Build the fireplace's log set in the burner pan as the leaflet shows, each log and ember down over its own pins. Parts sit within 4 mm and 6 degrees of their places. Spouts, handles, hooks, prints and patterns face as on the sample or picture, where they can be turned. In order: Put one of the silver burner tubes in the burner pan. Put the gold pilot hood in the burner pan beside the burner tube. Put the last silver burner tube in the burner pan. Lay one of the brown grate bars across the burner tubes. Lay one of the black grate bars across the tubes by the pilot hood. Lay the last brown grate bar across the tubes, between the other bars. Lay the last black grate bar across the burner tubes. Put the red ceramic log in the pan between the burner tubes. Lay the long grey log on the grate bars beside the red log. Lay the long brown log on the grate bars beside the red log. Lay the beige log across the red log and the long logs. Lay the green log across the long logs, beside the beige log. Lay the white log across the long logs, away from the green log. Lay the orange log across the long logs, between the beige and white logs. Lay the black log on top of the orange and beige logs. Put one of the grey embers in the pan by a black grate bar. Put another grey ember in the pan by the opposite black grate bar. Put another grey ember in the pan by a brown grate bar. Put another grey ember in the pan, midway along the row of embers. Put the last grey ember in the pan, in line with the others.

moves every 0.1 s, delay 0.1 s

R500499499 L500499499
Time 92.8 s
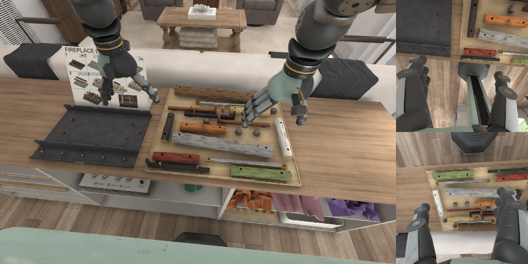C553 R551588327501600500400501509126t500425645i523574647m500574647r477574647e606497279 L450587349500600500600500491126t500576645i523426647m500426647r477426647e399499296

R503500498t500503500i500496500m500496500r500496500 L497499495
R507500497500501500500t500507500i500493500m500493500r500493500 L491500489
R514503495500503500500t500510500i500490500m500490500r500490500 L484499482
R521508493500504500500t500510500i500490500m500490500r500490500 L479499476
R530515491500506500500t500509499i500490499m500490499r500490499 L475499471
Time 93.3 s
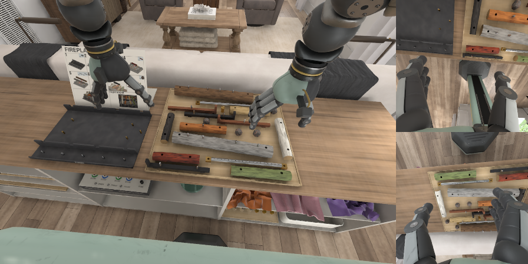C553 R559591325500600499401501514108t500436646i523561647m500561647r477561647e611499277 L443587341500600500600500491126t500576645i523426647m500426647r477426647e391501290

R537522489501507500500t500507499i500490499m500490499r500490499 L474499470
R541528488501508500500t500506500i500490500m500490500r500490500e529521484 L474499470
R542533488500508500500t500506500i500489500m500489500r500489500e528523484 L473499470
R543535489500510500500t500508500i500489500m500489500r500489500e527526484 L473500470
R542534489500512500500t500509500i500488500m500488500r500488500e526527482 L475500472e478512475
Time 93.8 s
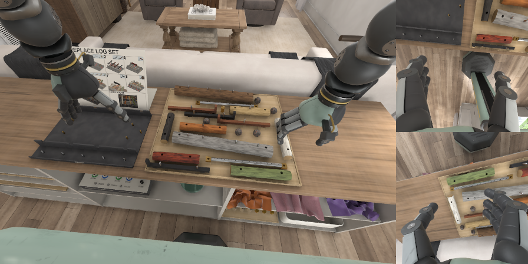C553 R581608320500600500405500530083t500445645i523545646m500545646r477545646e626511268 L428587326500600501600500492126t500576645i523426647m500426647r477426647e375508276

R544534488500515500500t500509500i500488500m500488500r500488500e527531479 L479499476e484508477
R544532488501518500500t500509500i500488500m500488500r500488500e528539477 L485499482e491502482
R545531488501521500500t500510500i500488500m500488500r500488500 L492499489e496499490
R547530487500524501500t500510500i500488500m500488500r500488500 Le500498497
R548528487501527501500t500510500i500488500m500488500r500488500e518539468
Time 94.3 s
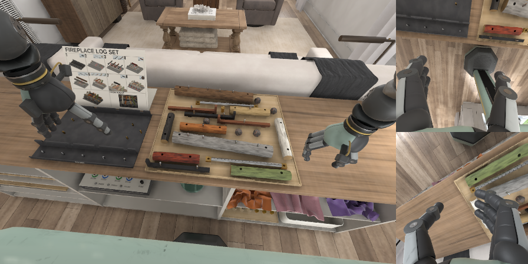C553 R605625314498600500423498564052t500458645i523527647m500527647r477527647e640530254 L422587319500600500600500492126t500576645i523426647m500426647r477426647e369510267

R548525487501528500500t500510500i500490500m500490500r500490500e516542467
R549522486501528500500t500511500i500495500m500495500r500495500e510536469 L499499499
R549520486501528500500t500512500i500496500m500496500r500496500e507530470
R550516486501529500500t500512499i500498500m500498500r500498500e505525472
R552513485501530499500t500506499i500499500m500499500r500499500
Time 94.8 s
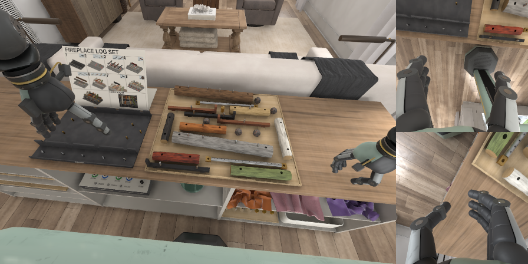C553 R632636306498600503467497594029t500473645i523519647m500519647r477519647e646549236 L422587320500600500600500492126t500576645i523426647m500426647r477426647e370510268

R554511485501531499500t500509498i500495499m500495499r500495499
R552508485501530500500t500502500i500499500m500499500r500499500
R553504486501531499500t500504500
R553502486501530499500t500504499i500499500m500499500r500499500e501501492
R554499485501531499500t500512496i500495498m500495498r500495498
